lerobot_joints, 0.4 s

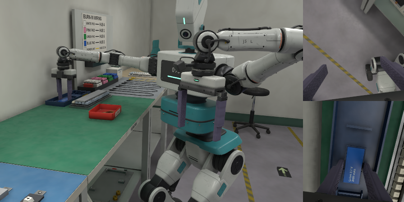R joints 95 82 -86 71 -92 99 -47, 397 -625 20, 0 0 -100, -59 81 0, 48. L joints -19 121 33 115 121 -87 38, 367 328 123, 0 0 -100, 0 -100 0, 128. Torso joints 205. Base. Camera 966 826 403, -62 -74 -25, -77 63 3
{"right_j1.pos": 94.5, "right_j2.pos": 82.4, "right_j3.pos": -85.8, "right_j4.pos": 71.0, "right_j5.pos": -92.3, "right_j6.pos": 98.5, "right_j7.pos": -47.3, "right_grip.pos": 38, "left_j1.pos": -18.5, "left_j2.pos": 121.4, "left_j3.pos": 33.0, "left_j4.pos": 114.9, "left_j5.pos": 121.4, "left_j6.pos": -87.1, "left_j7.pos": 38.2, "left_grip.pos": 100, "t1.pos": 205.0, "forward.pos": 0.0, "left.pos": 0.0, "turn_left.pos": 0.0}

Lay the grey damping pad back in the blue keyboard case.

{"right_j1.pos": 97.9, "right_j2.pos": 83.7, "right_j3.pos": -82.8, "right_j4.pos": 74.1, "right_j5.pos": -93.4, "right_j6.pos": 104.8, "right_j7.pos": -45.8, "right_grip.pos": 55, "left_j1.pos": -18.5, "left_j2.pos": 121.3, "left_j3.pos": 33.0, "left_j4.pos": 115.0, "left_j5.pos": 121.4, "left_j6.pos": -87.2, "left_j7.pos": 38.2, "left_grip.pos": 100, "t1.pos": 205.0, "forward.pos": -0.2, "left.pos": 0.0, "turn_left.pos": 0.0}
